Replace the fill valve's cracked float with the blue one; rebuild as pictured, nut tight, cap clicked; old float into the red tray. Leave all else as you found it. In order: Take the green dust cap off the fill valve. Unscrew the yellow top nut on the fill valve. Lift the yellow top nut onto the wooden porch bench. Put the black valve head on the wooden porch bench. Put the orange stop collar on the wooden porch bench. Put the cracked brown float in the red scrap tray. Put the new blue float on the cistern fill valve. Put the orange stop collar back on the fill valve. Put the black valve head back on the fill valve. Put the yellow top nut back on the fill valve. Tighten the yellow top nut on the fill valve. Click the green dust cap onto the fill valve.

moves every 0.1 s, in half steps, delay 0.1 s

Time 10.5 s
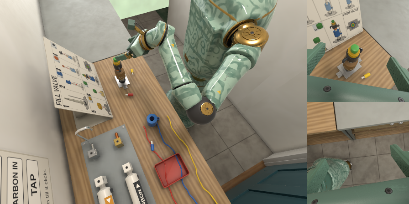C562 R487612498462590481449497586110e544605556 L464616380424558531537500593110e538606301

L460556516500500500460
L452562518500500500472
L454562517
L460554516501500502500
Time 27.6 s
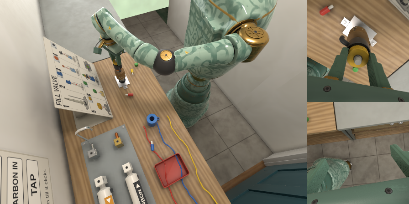C562 R487612498462590481449497586110e544605556 L451642385500600499417501556034e510596343

L499500498503388501500
L499500498500388500500
L499500498500386500500
L500500500500386500500
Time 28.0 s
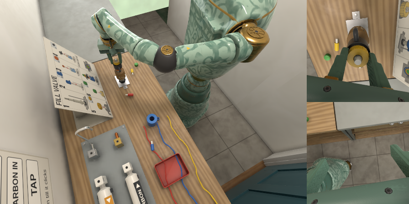C562 R488612498462590481449497586110e544605556 L451642385500600500402500479034e510591342

L500500500500388500500
L500500500502388499500
L502500499502390499500
L502500499502390499500
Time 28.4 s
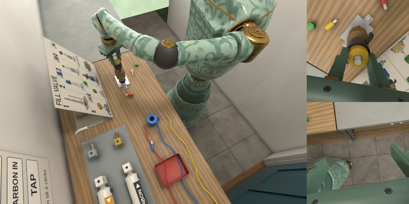C562 R487612498462590481449497586110e544605556 L451642385500600500449500414034e510586342

L502500499502390499500
L500500500502390499500
L501500502502390499500
L501500502502388499500
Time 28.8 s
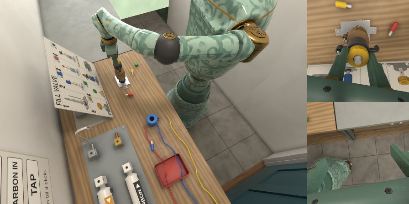C562 R487612498462590481449497586110e544605556 L451642384500600499527500404034e510581343

L501502502502388499500e504470510
L503502501502390499500
L503502501502390499500
L503502501502390499500
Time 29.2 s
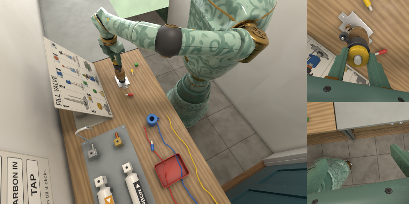C562 R487612498462590481449497586110e544605556 L451641384500600499589500454034e511575345

L501502502500398500500
L501502502500436500500
L501502502500476500500
L501502502500496500500
